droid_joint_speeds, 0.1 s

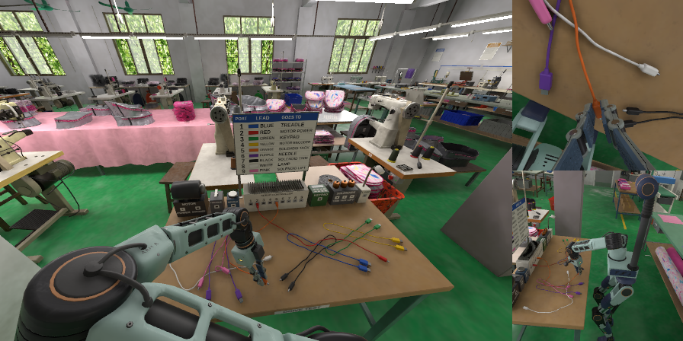R joints -80 64 -71 127 56 61 98, 326 75 56, -19 -28 -94, 81 -58 1, 13. Torso joints 365. Base. Head -6 32. Camera 9 125 723, 84 -9 -53, -10 -99 0

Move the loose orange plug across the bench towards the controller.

[-0.03, -0.08, -0.29, -0.57, -0.39, 0.35, -0.19, 1.00, 0.000, 0.000, 0.000, 0.00, 0.00, 0.00]
